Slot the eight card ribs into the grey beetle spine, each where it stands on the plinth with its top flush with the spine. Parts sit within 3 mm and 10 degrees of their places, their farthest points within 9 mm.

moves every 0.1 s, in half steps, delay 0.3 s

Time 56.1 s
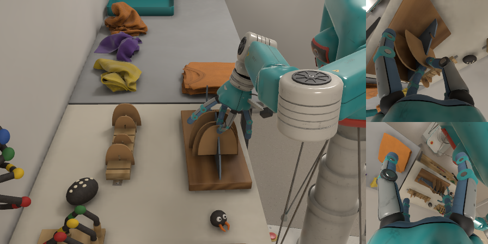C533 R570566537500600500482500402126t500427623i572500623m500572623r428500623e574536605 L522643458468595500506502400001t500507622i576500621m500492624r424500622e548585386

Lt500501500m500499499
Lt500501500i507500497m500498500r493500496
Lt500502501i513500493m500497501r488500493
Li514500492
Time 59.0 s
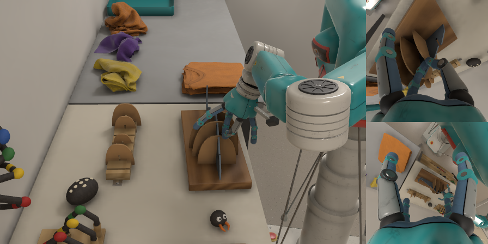C533 R570566537500600500482499402126t500427623i572500623m500572623r428500623e574536605 L525648458468595505506507400000t500505623i576500622m500497622r424500622e550588383

L499486497t500503499i513500493m500498499r488500494
L491458504t500510500i515500491m500490501r482500489
L484432514t500510501m500489501
L464430531t500508501i510500493r491500493
L440442545499500502500i507500494
L425460558496502503500r497500497
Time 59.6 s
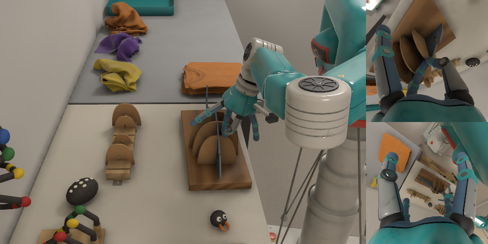C533 R570566537500600500482500402126t500427623i572500623m500572623r428500623e574536605 L524642458469595505506507400004t500510623i588500615m500492622r411500615e549584384

L418476563e448500570
L417490565498502504500r498500498e453502573
L418498563498502504500r497500497
L418506563498502504500
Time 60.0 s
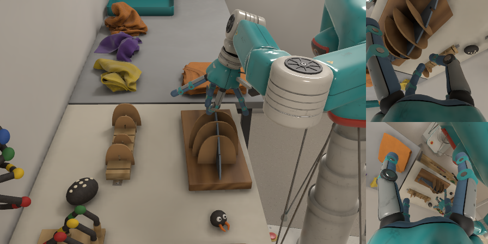C533 R570566537500600500482500402126t500427623i572500623m500572623r428500623e574536605 L510632469468595504505505400017t500515623i595500609m500485623r406500610e539582397

L417512565495500504500
L418518563495500504500
L420522562497502505500
L419526559
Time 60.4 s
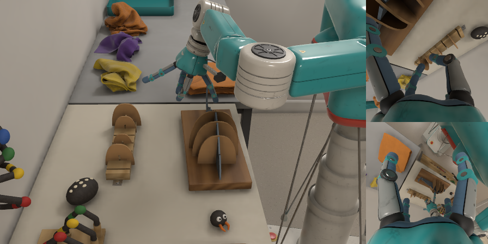C533 R570566537500600500482500402126t500427623i572500623m500572623r428500623e574536605 L492633483467594502504504400017t500515623i596500609m500485623r406500611e530584414

L422530559498502504500
L423538557
L426544556498500504500
L437552546
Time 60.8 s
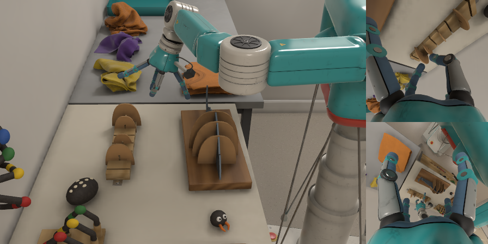C533 R570566537500600500482500402126t500427623i572500623m500572623r428500623e574536605 L472639498465594500502501400017t500515623i596500608m500485623r406500611e526588434

L455556535
L476554517
L491546504
L498530499
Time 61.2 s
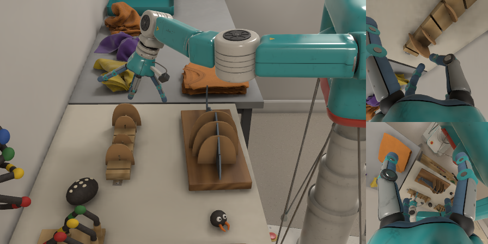C533 R570566537500600500482500402126t500427623i572500623m500572623r428500623e574536605 L460649508464593499502500400017t500515623i596500608m500485623r406500611e528594456

L503516499
hold
hold
hold
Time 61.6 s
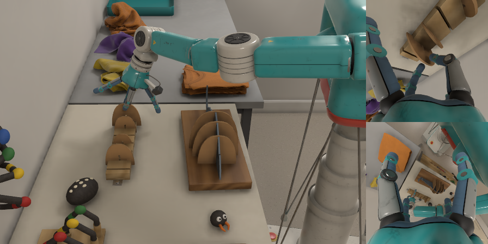C533 R570566537500600500482500402126t500427623i572500623m500572623r428500623e574536605 L457658509464593499502500400017t500515623i596500608m500485623r406500611e530599460

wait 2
L500496500499500502500t500494500m500505500r498500498
hold
L500496500t500494500m500505500
Lt500494500m500506500r497500497
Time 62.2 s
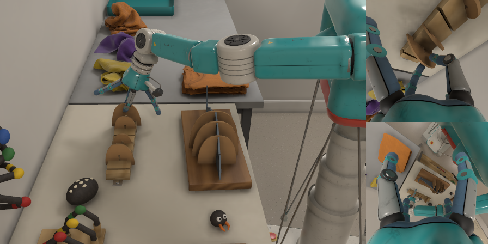C533 R570566537500600500482500402126t500427623i572500623m500572623r428500623e574536605 L457658509463593499503500400016t500515623i596500608m500485623r406500611e530599460

Lt500494500m500506500r497500497
L503494499t500494500m500506500
L503484499t500498499m500504499
L503472499t500491494i499500501m500514491r498500498
